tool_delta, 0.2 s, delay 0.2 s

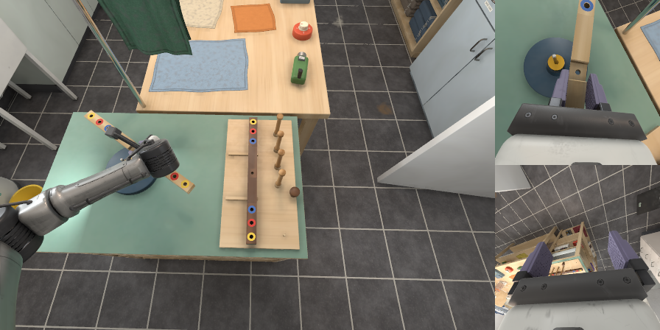R 603 260 -202, 12 99 7, -24 10 -97, 94. L -317 609 316, -62 64 44, 58 0 82, 30. Base. Head 2 66. Camera 738, 0 91 41, 100 0 0

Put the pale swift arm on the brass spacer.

R500500500 L511480515508500494471 B500500500
